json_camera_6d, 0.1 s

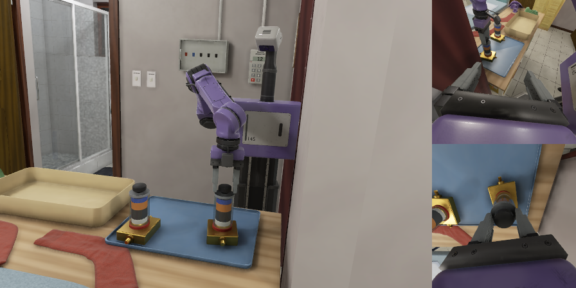R 27 130 948, -6 97 24, 100 6 0, 48. L 335 -63 1100, -87 48 -9, -19 -15 97, 94. Base. Camera 521, 5 -97 -24
{"right": {"position": [0.027, 0.130, 0.948], "rotation": [0.014, -0.236, 0.972, 0.998, 0.059, 0.000], "gripper": 0.048}, "left": {"position": [0.335, -0.063, 1.100], "rotation": [-0.451, -0.864, -0.224, -0.187, -0.154, 0.970], "gripper": 0.094}, "base": [0.000, 0.000, 0.000]}

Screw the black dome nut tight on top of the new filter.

{"right": {"position": [0.027, 0.130, 0.948], "rotation": [-0.510, -0.230, 0.829, 0.859, -0.074, 0.507], "gripper": 0.048}, "left": {"position": [0.335, -0.064, 1.100], "rotation": [-0.451, -0.864, -0.224, -0.187, -0.154, 0.970], "gripper": 0.094}, "base": [0.000, 0.000, 0.000]}
